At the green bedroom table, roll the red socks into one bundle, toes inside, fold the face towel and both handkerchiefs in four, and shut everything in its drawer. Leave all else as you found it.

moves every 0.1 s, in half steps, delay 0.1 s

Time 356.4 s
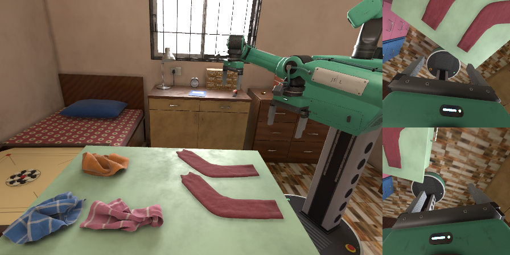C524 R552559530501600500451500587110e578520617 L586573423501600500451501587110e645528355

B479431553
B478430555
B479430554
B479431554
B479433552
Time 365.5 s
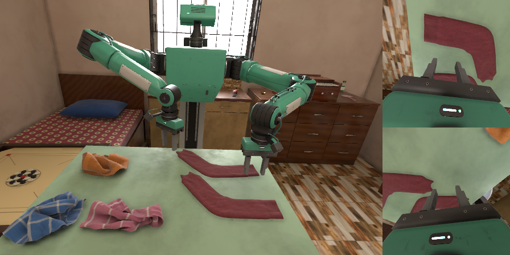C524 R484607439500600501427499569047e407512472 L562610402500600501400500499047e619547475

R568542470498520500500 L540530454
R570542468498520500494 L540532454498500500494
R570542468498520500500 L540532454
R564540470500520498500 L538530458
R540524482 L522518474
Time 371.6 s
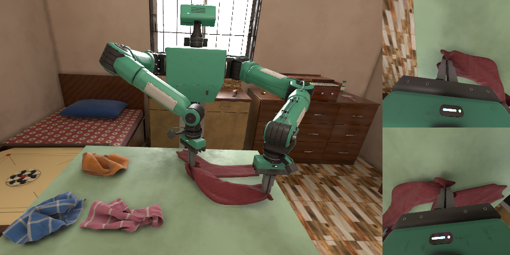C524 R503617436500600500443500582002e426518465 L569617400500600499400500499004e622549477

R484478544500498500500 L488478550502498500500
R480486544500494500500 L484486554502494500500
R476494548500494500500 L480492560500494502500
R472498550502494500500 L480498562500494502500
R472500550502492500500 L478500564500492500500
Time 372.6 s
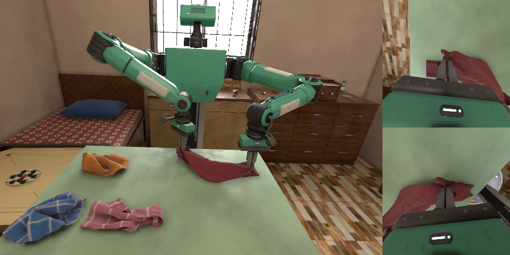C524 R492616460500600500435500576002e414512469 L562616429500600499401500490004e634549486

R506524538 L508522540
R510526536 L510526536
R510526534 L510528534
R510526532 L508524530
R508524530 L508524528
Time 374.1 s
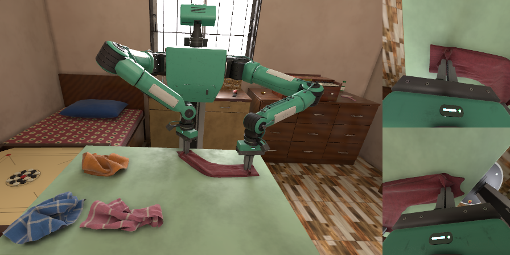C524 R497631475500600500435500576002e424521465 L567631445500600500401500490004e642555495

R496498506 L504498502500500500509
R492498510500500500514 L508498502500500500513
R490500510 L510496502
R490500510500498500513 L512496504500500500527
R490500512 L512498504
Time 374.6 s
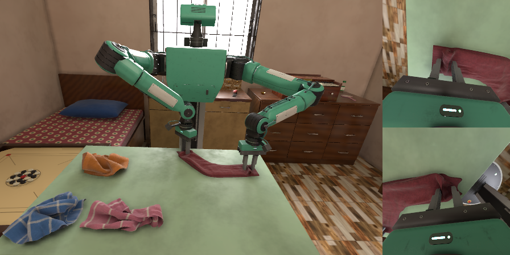C524 R495631477500600500435500576040e423521465 L569631445500600500401500490040e644555497

R490496512500500500500 L510496502
R492488510 L510484502
R492480508500500500505e498482506 L510470502500500500505
R494476508 L510462504e508478504
R494476508 L510460504
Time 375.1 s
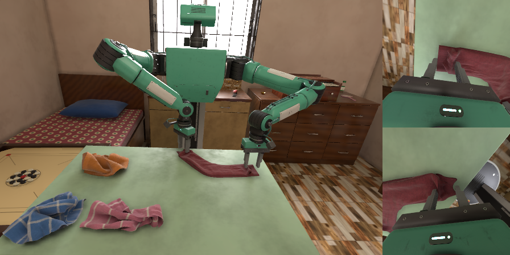C524 R494627479500600500435500576045e422517466 L572625445500600500401500490045e646553499

R494476506 L514454500
R494478506500500500503 L520448498
R496478504 L524442498
R496478504 L526442500500502500500
R496480506 L526442500
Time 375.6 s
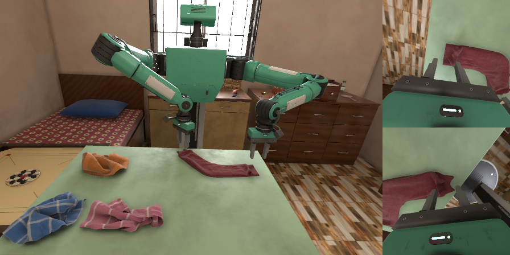C524 R493622480500600500435500576048e419513467 L578613445499600500400499490045e650547503

R496482506 L522446500
R496488504 L512464500
R496494502500500500503
hold
hold
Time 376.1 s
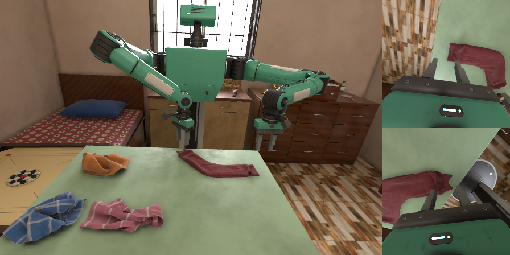C524 R493620481500600500435500576051e418512468 L581606444499600500400499491045e651544505

L500498502
hold
hold
hold
R508516494
R516534486
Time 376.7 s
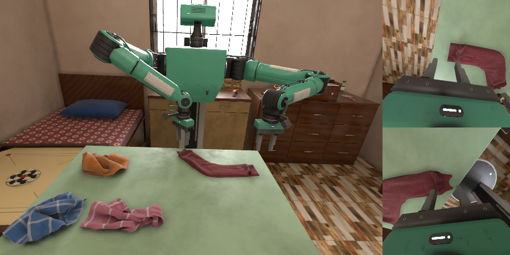C524 R493620481500600500435500576051e419513468 L581606444499600500400499490045e652544505

R520544484500502500500
R518542484
R510534492
R502526498
R500522502e512514496
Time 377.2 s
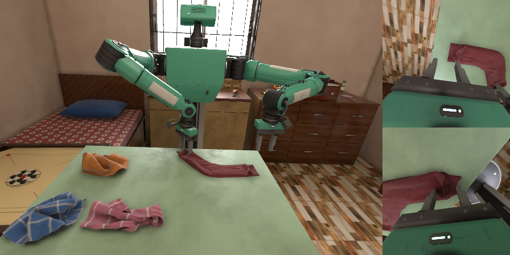C524 R497631477500600500435499576051e424521465 L581606444499600500400499491045e652544505

R498522502 Le498494496
hold
hold
R498508502
hold
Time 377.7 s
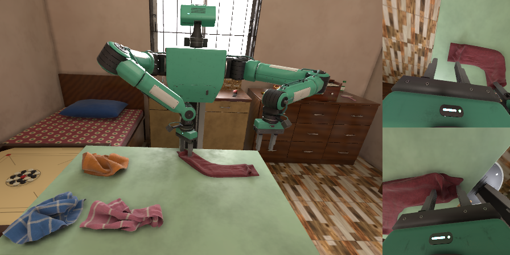C524 R497633477500600499435501576051e425522464 L581606445499600500400499490045e651543505

R498506502502500500494
R500506500
R502506498502500502490
R502506498
R502506498500500502490
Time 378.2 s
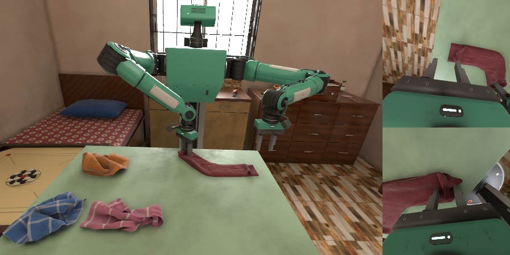C524 R498633476500600499435501576028e426522464 L581606445499600500400499490045e651543505

R502506496500500500490
R502506498502500500494
R502506496
R502506498502500502492
R502506496
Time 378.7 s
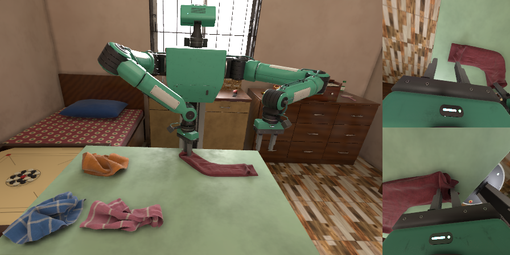C524 R499633474500600500435500576013e426522464 L581606445499600500400499491045e651543505

R502506498500500500495
R504508496
R502506498500500500495
R502506498
hold
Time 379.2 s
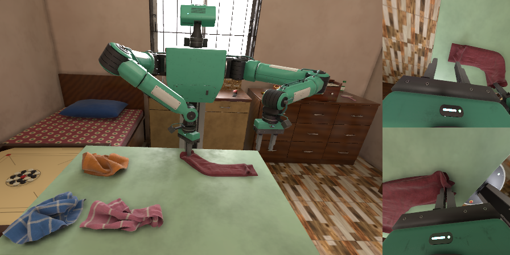C524 R500633473500600500435500576005e427522464 L581606445499600500400499491045e651543505

hold
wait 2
R498496500506500506500
R500486498512500510500
R502478498516500512500
R502472498516500512500
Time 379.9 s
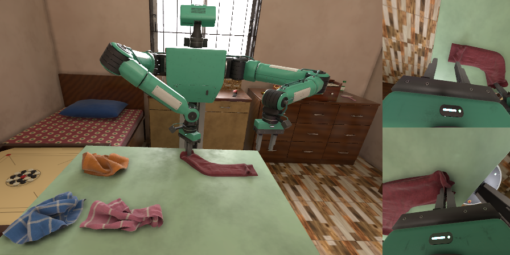C524 R500631473494600507435491576005e429522464 L581606444499600500400499490045e652543505

R504472496518500516500
R508474492520500518500
R512476488522500518500
R512476486522500518500e542508494
R514482486522500520500
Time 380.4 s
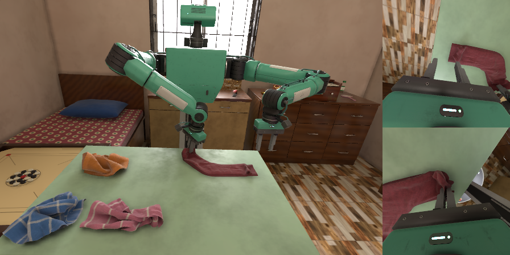C524 R502625470481596523438470573004e436522463 L581606444499600500400499490045e652543505

R516486482522500520500
R516490480524500520500
R516490480524500520500
R518498482520500520500
R518506482518500516500
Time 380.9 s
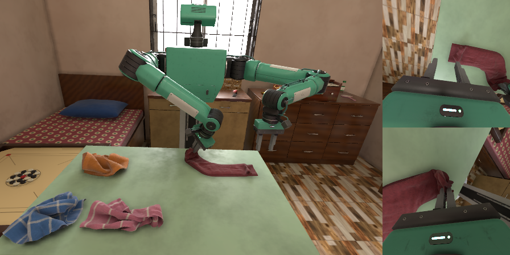C524 R507622465465584542446445564004e450529462 L581606444500600500400500490045e651543505

R516512482518500516500
R514512482518500514500
R514516484512498512500
R510518488508498508500
R506520492506500506500
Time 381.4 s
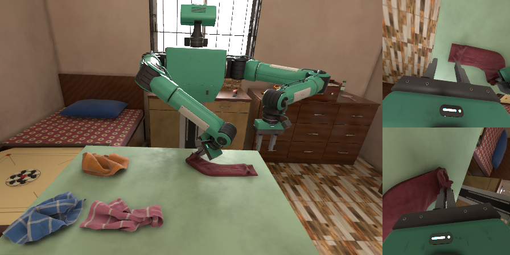C524 R511625460455572553453430555004e463540463 L581606444499600500400500490045e651543505

R506518492506500506500
R504512496504500504500
hold
hold
hold
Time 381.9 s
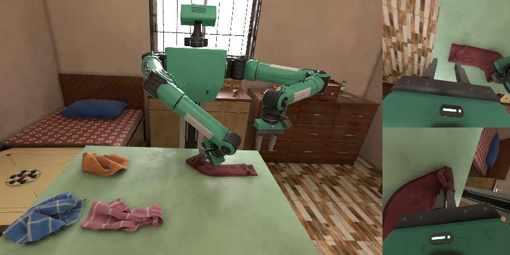C524 R513629458453568556456427552004e467544464 L581606444499600500400499491045e651543505

hold
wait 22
R496494504500500500510
R496492506500500500517
R494490506
R496490504500500500504
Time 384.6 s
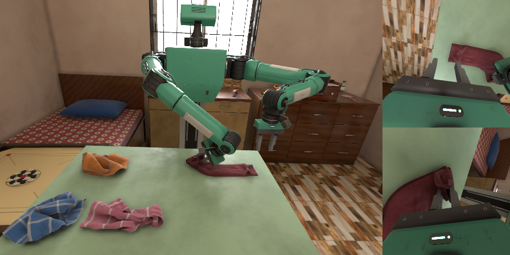C524 R512628459452568556456427552021e466543464 L581606444499600500400499490045e651543505

R504482494496500496500
R512474486494500494504
R516470482492500492500 L498498502
R514472484490500492503
R502476494482500486500
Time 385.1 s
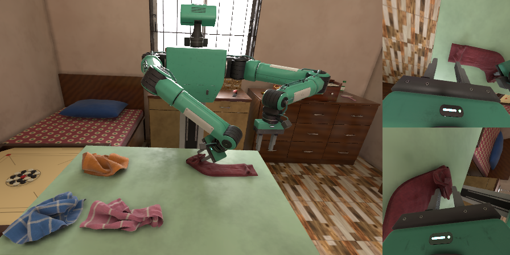C524 R515622455456574552452432556032e465539463 L581606444499600500400499490045e651543505

R492482508474500478500e448442492
R486484514472500474500
R484484516472500476505
R486482516470500476500
R488482516470500474500
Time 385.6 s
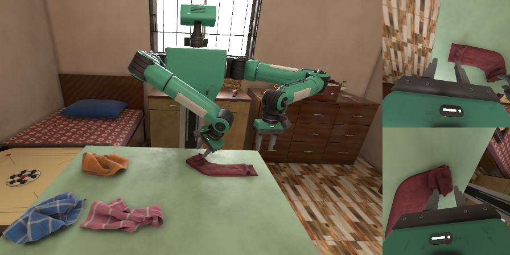C524 R513618458473591530441459570037e449523462 L581606444499600500400499491045e651543505

R488482514472500474500
R486484514472500474500
R486492514474500476500
R486500516474500478503
R486506516474500478500
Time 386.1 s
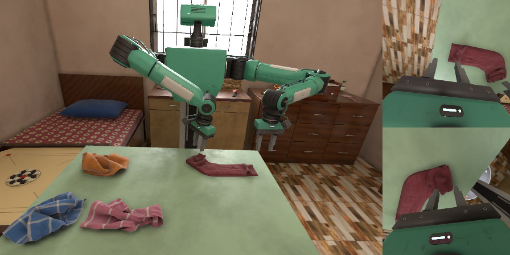C524 R510616461494600506435492576040e434513465 L581606445499600500400499491045e651543505

R486506516474500478500
R484506516476500478500
R484506516476500478500e470486510
R484506518476500478500
R486506518476500480500
